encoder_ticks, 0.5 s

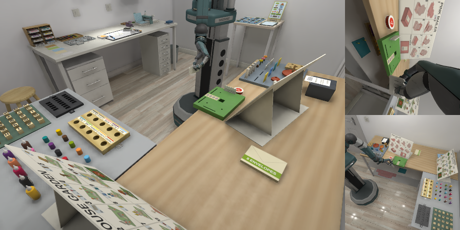R joints -48 52 110 -41 -64, 493 450 940, 77 5 -64, -7 100 -1, 1, tips 16 39 124, 24 55 126, 6 54 126. Torso joints 749. Base. Camera 1136 1167 1357, -44 -65 -62, -82 57 -2
1498,2641,3297,1579,1320,1,16,39,124,24,55,126,6,54,126,749,0,0,2048

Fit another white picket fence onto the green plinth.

1498,2645,3290,1583,1321,0,16,44,123,24,53,125,6,52,124,749,45,-2,2018
